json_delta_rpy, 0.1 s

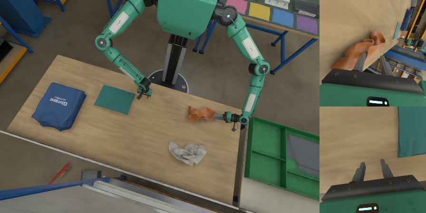R 482 -129 890, 0 0 -100, 0 -100 0, 43. L 482 468 906, 1 -85 -52, -1 -52 85, 40. Base. Camera 1034 65 2123, -38 -4 -93, -28 96 8

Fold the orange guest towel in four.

{"left": {"position": {"x": 0.2, "y": 1.6, "z": -4.9}, "rotation": {"roll": -0.5, "pitch": 0.0, "yaw": 0.0}}}
